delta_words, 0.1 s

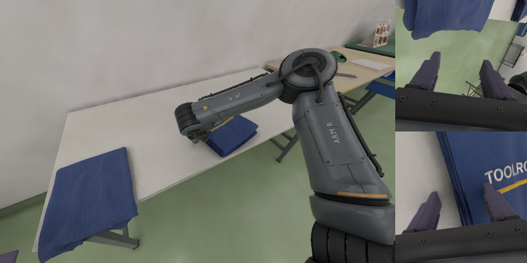R 20 483 447, 14 79 59, 72 -49 49, 70. L -428 425 -13, 70 62 37, 54 -79 29, 65. Base. Head -43 46. Camera 1333, 0 72 70, 100 0 0

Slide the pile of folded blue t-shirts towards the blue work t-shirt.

R left 3 down 3 near 5 tipnear 1 tipleft 1 close 1 L near 1 B500500500
